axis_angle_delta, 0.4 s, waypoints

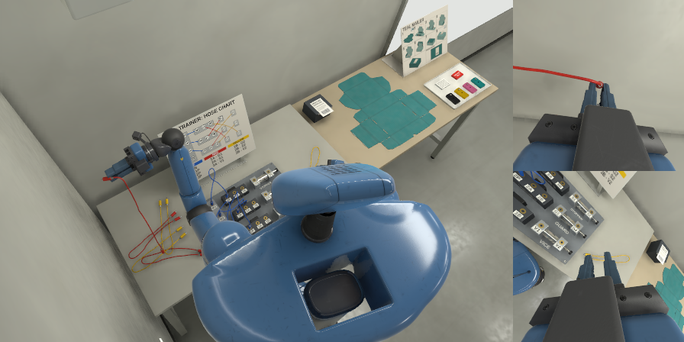R 434 -279 255, 60 30 -74, 79 -37 50, 22. L 452 493 573, -27 96 -11, 16 16 97, 12. Base. Camera -262 286 1586, 49 -20 -85, -32 -95 4

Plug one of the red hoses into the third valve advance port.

right position: 0.0 0.0 0.0
left position: 8.8 1.4 -0.9; rotation: -0.43 0.30 -0.85 19.9; gripper: 0.0
base: 0.0 0.0 0.0
